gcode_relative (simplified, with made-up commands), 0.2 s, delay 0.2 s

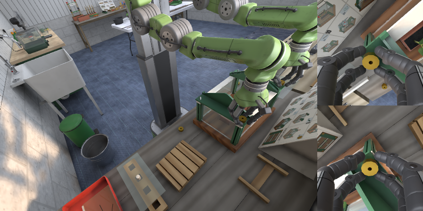R 616 -155 204, -1 0 -100, -58 -81 1, 13, tips 18 -15 147, 18 15 147, -18 15 147, -18 -15 147. L 618 147 203, -1 0 -100, -70 -71 0, 12, tips 18 14 147, 18 -14 146, -18 -14 147, -18 15 147. Base. Camera 751 -569 661, -64 36 -68, 61 77 -17

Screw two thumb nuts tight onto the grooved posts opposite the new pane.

T1 G91 G1 X0.0 Y0.0 Z0.0 A0.0 B0.3 C23.3 S9.5
T1 M100 (thumb) 0.0 3.0 0.0
T1 M100 (index) 0.0 -3.1 0.0
T1 M100 (middle) 0.0 -3.2 -0.3
T1 M100 (ring) 0.0 3.7 0.1
T2 G91 G1 X0.3 Y-0.2 Z0.3 A-0.1 B-0.4 C23.4 S8.6
T2 M100 (thumb) 0.0 -3.8 0.0
T2 M100 (index) 0.0 2.3 -0.1
T2 M100 (middle) 0.0 3.6 0.1
T2 M100 (ring) 0.0 -3.3 -0.5
